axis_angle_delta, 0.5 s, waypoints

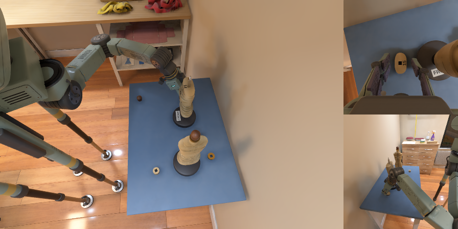R 716 -107 830, 37 -31 -88, -64 -77 0, 53. Base. Camera 395 -524 1518, 25 44 -86, 87 -49 1

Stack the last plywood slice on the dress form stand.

position: 0.0 0.0 -2.2
